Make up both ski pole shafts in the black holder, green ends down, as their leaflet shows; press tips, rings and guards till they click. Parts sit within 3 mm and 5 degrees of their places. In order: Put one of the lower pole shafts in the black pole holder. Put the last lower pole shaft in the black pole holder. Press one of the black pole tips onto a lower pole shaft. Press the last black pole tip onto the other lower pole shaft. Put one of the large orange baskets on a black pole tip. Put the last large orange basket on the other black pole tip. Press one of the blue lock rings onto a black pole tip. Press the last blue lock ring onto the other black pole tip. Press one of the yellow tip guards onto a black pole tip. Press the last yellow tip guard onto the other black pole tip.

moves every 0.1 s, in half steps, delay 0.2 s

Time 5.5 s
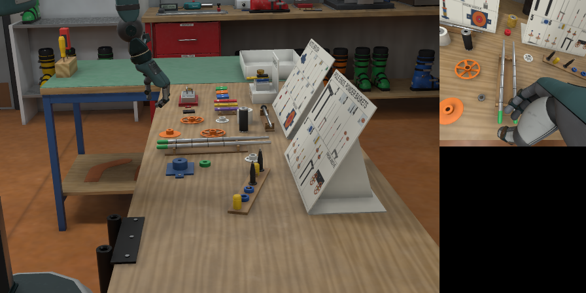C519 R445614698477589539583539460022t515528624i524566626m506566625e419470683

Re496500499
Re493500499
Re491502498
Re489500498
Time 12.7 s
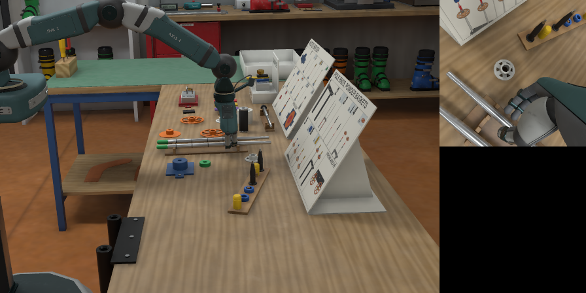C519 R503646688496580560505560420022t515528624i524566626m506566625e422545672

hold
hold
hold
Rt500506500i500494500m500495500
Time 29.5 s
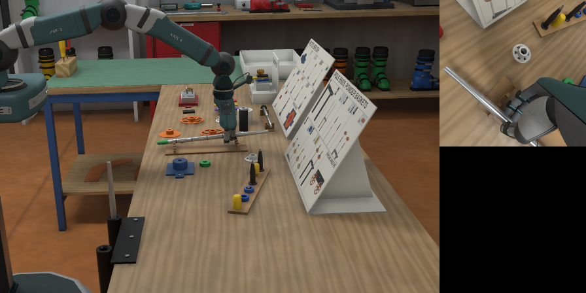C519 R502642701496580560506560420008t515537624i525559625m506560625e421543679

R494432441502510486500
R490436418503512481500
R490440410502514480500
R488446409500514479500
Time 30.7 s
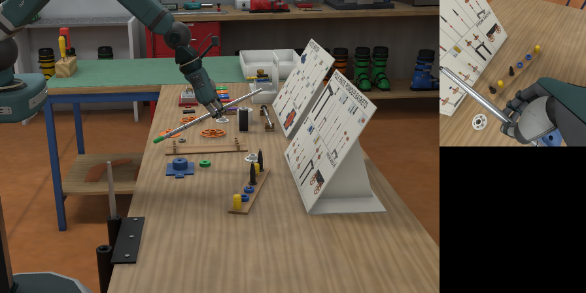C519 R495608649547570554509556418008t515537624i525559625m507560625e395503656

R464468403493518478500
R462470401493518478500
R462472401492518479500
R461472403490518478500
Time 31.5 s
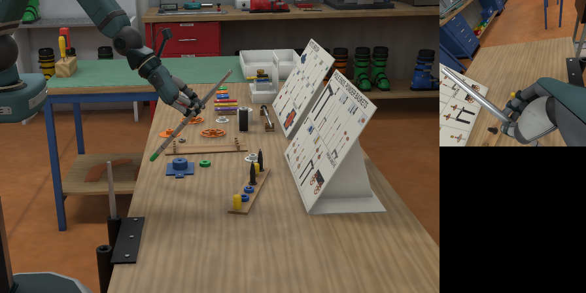C519 R481594607580553529503544410008t515537624i525559625m507560625e379494646

R455476403486518479500
R454478405485518481500
R454478405485520481500
R451480405485520481500
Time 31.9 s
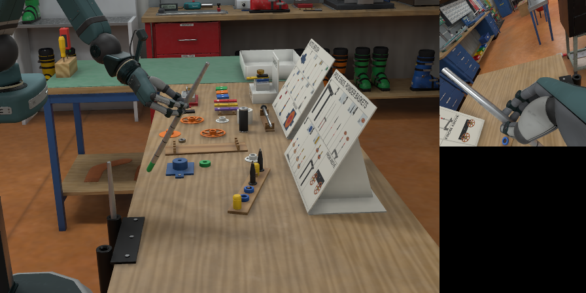C519 R472589587590542512496535406008t515536624i525559625m507560625e375494641

R450482406484520482500
R447484406482520481500
R444486407482520481500
R443488408481520483500
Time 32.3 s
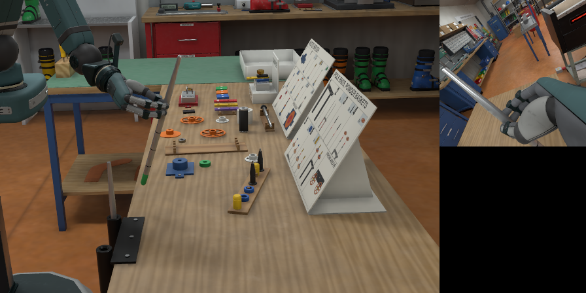C519 R462584566595530495487525404008t515536624i525559625m507560625e374496634

R439492410479518484500
R435496414479518484500
R431500416479520484500t505522491
R429506417478518486500
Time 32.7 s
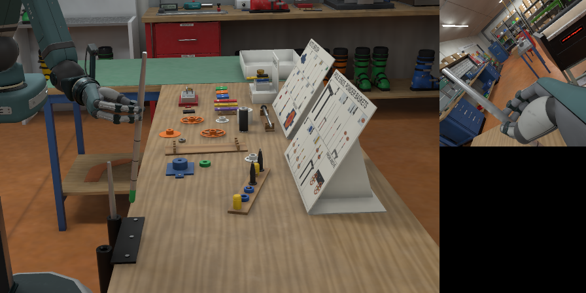C519 R448581544596514477475511404008t515536624i525559625m507560625e374500625

R432514420478518486500
R443524435481514488500
R462532458488510492500
R479526478
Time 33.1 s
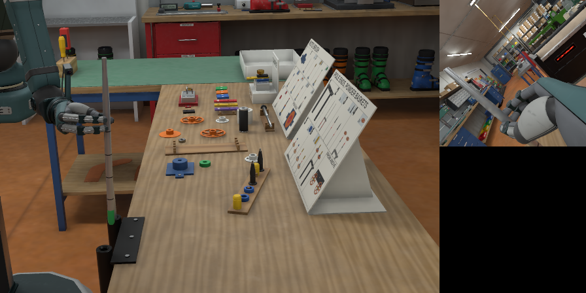C519 R436585529594501465465500406008t516536624i525559625m507559625e374509613

R491512492499502499500
hold
hold
hold
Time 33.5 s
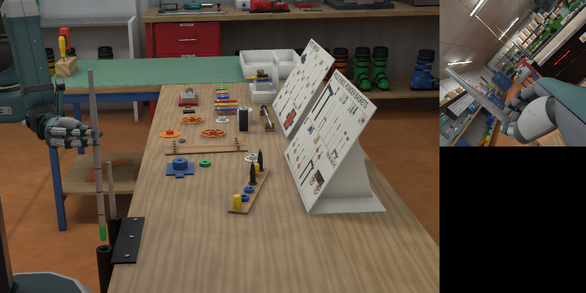C519 R434587527593500463463500407008t516536624i525559625m507559625e374513609

hold
Rt503522491
hold
hold
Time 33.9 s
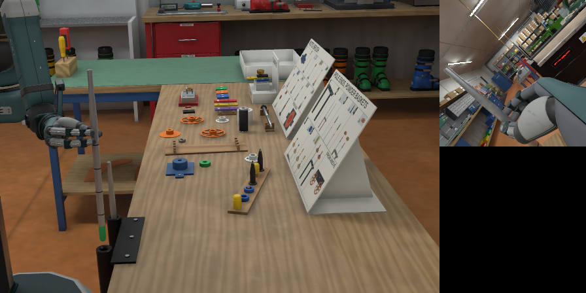C519 R434587527593500463463500407008t516536624i525559625m507559625e374513609

hold
hold
hold
hold
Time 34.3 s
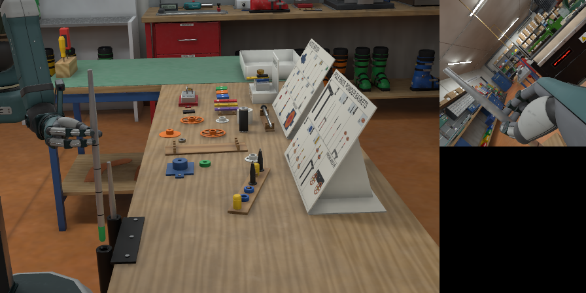C519 R434587527593500463463500407008t516536624i525559625m507559625e374513609

hold
R499512501503500497500
R497526500506500497500
R497532500506500497500
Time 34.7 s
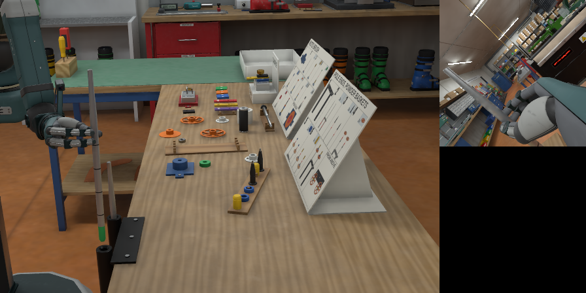C519 R434588527593499463463501407008t516536624i525559625m507559625e375514609

R499534501
R500540500
R500548500
R500568500
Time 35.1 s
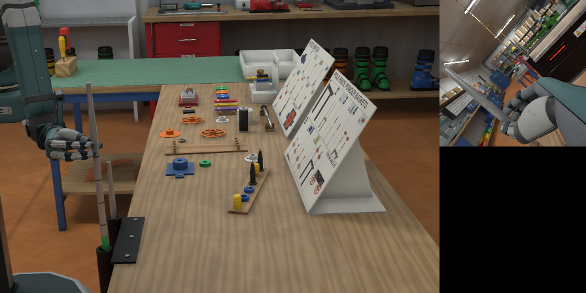C519 R434597527593499463463503407008t515536624i525559625m507559625e377519605

R500588500
R500600500
R499602499
R497600500
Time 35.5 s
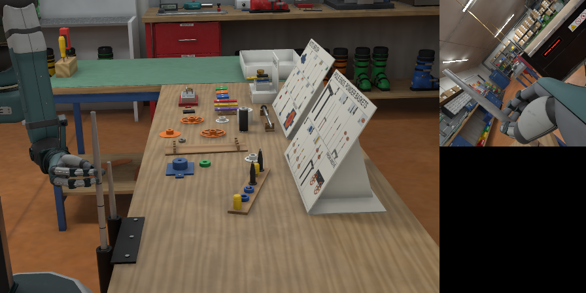C519 R434614527593499463463503407008t515536624i525559625m507559625e381533598

R499600501
R500596500
R500586500
R501566499
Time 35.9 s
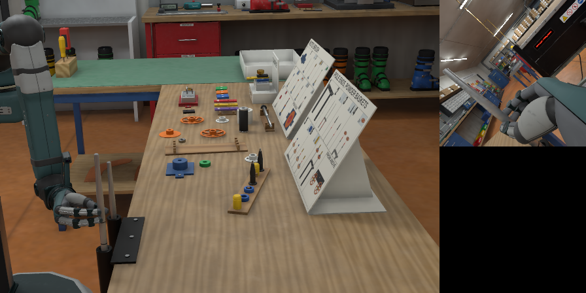C519 R434635528593499463463503407008t516536624i525559625m507559625e384552593

R501544499
R501522499
hold
hold
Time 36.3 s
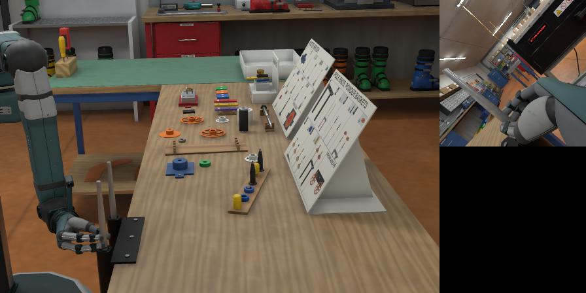C519 R434645528593499463463503407008t516536624i525559625m507560625e385563592

R501498499
Rt503517494i498491497m499491496
Rt501506498i499497499m500497499
Rt500499500i500501500m500501500
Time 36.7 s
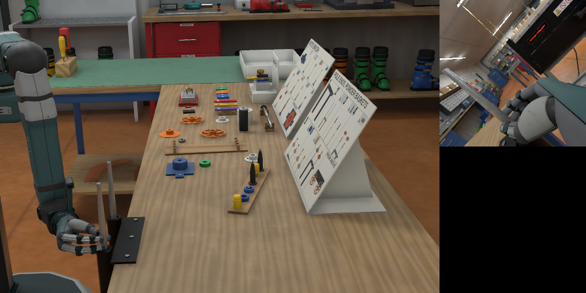C519 R434646528593499463463503407008t516536624i525559625m507560625e385563592

Rt500497500i500503500m500503500
Rt500495500i500505500m500505500
R501498499t500490500i500508500m500509500
Rt500492500i499506500m500506500
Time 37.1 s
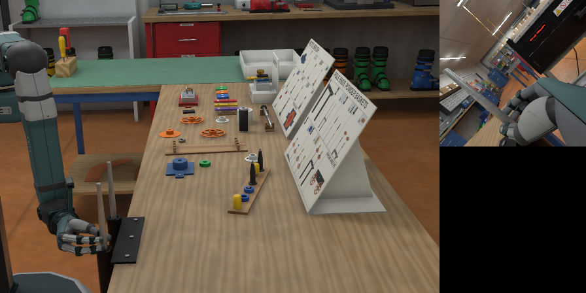C519 R434646527593499463463503407014t515533624i525562625m507563625e385563592

Rt500495500m499503500
hold
hold
Rm500499500
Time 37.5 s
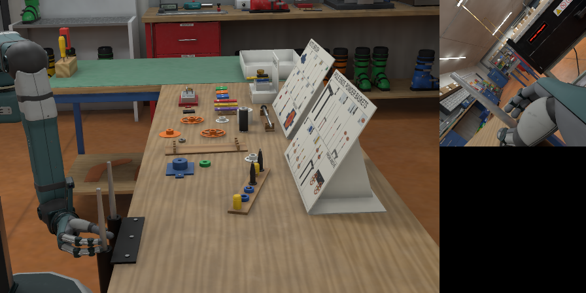C519 R434645527593499463463503407027t515526624i524568626m506569625e385562592

hold
hold
R483494507500502500500t500498500i500502500m500502500
R465488517500504500500
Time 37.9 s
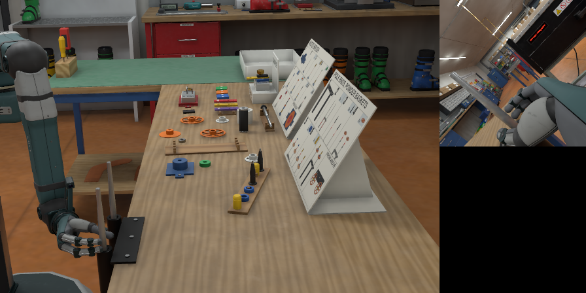C519 R433645527593499463463503407027t515526624i524568626m506568625e385562592

R454486542i500502500
R448486566500502500500m500501500
R445488582
R445490591
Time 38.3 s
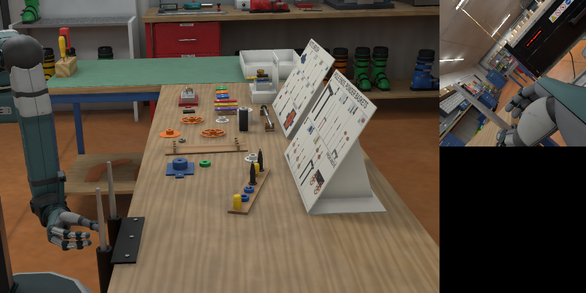C519 R423642538592500461461504408031t515524624i524570626m506570625e383557591

R448490593499500501500
R454490596
R463488601497496506500
R477486603498492511500
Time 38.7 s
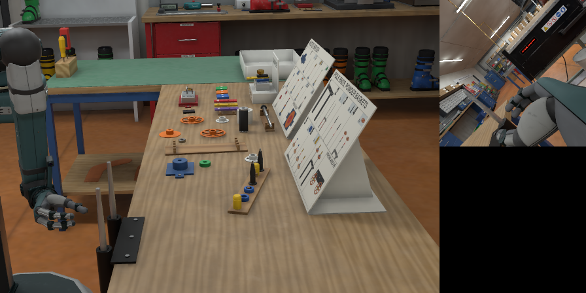C519 R412641555592501460460503408031t515524624i524570626m506570625e382555591

R498484603500486518500
R519482598498482523500
R538482583496478526500
R552486568496476529500
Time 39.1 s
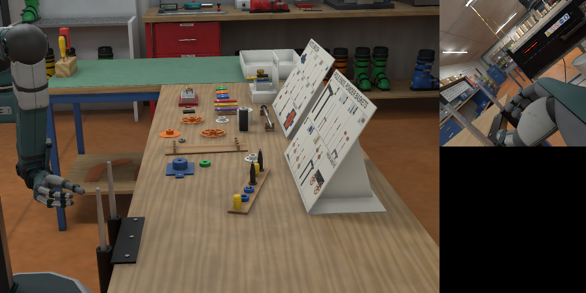C519 R410638577594513468468498405031t515524624i524570626m506570625e387551595

R561488558496474529500
R566488549494474527500
R571488540494474527500
R573488536494474527500
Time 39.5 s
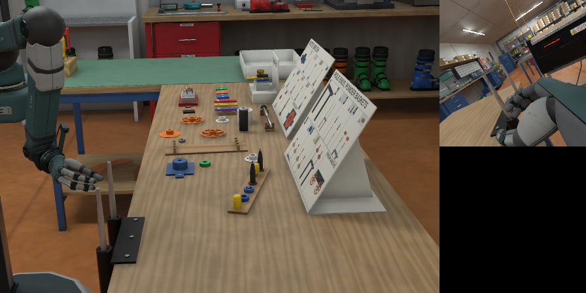C519 R422636590593532484487489401031t515524624i524570626m506570625e395541605

R571486535493476526500
R571486535490474526500
R571488535490474526500
R571490535490474526500
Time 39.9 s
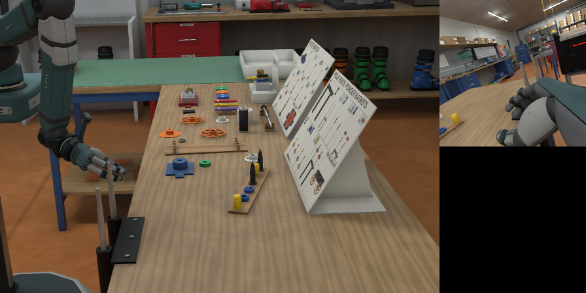C519 R437634597587549498508483402031t515524624i524570626m506570625e399528617

R572488533490474526500
R574488534490474526500
R573488536490474523500
R573488536487474523500
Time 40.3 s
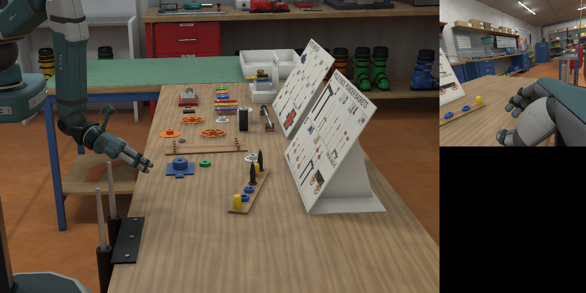C519 R452632605575565509530479407031t515524624i524570626m506570625e399518628

R573488536487474523500
R573488536487474523500
R573488536487474523500
R573488536488474522500
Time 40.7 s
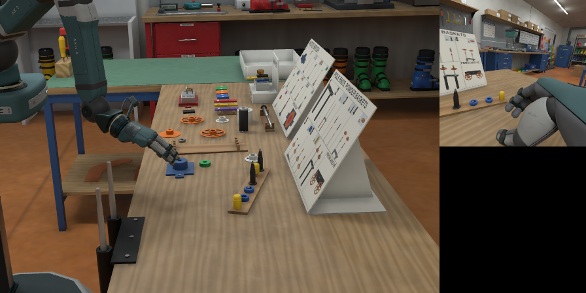C519 R467631613560578515551477417031t515524624i524570626m506570625e399513636

R573488536487474520500
R574488537486472522500
R574490537487472520500
R574490537485474519500
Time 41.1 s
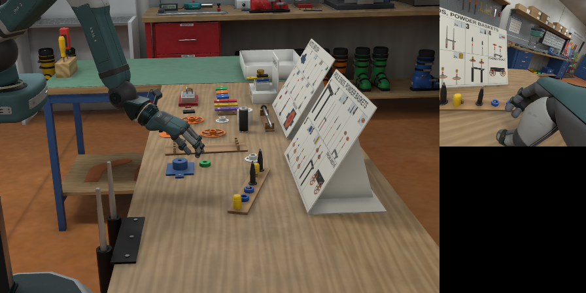C519 R482629621543589517570479431031t515524624i524570626m506570625e400511643

R574490537485472519500
R574490537485472519500
R576490539487472518500
R574492540487472518500
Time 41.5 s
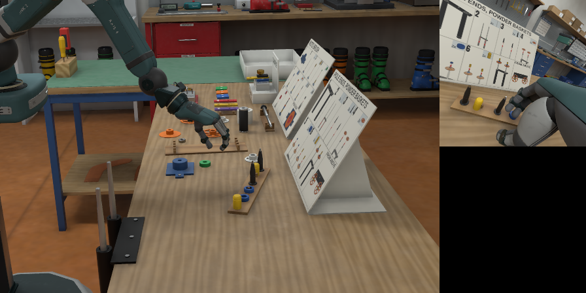C519 R499627629524596513586485452031t515524624i524570626m506570625e404514647

R576494541487472518500
R576498539487472518500
R576502539485472516500
R571508537487472515500
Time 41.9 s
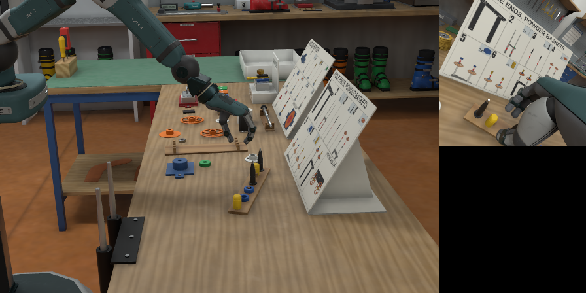C519 R515626637508600506596494473031t515524624i524570626m506570625e411522651

R551518527491480510500
R531522517495488506500
R515514508
R504506504
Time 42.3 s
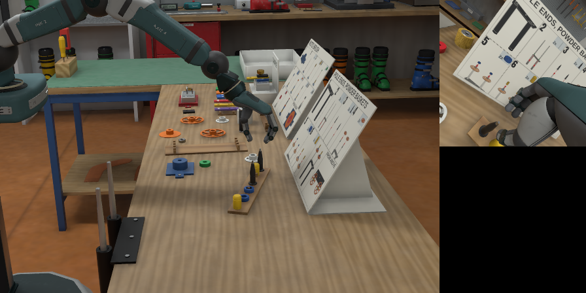C519 R524629642500600500599500485031t515524624i524570626m506570625e418535653

hold
hold
R499518499
R497540497
